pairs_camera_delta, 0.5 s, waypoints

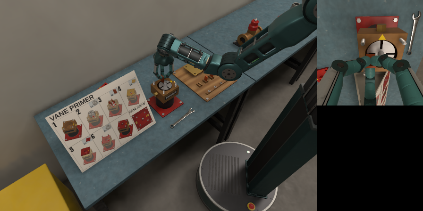R 21 -150 1103, -1 64 76, 14 76 -64, 3, tips 0 -7 152, 8 5 151, -11 6 152. Base. Camera 950, -2 -62 -78

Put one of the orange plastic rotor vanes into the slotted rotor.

position x=+0 y=+6 z=+9 rotation rx=-0.5 ry=+0.4 rz=+1.2 grip=-3 thumb thumb_x=-1 thumb_y=+7 thumb_z=-4 index index_x=-5 index_y=-1 index_z=-2 middle middle_x=+12 middle_y=-9 middle_z=-7 | base forward=+0 left=+0 turn_left=+0.0
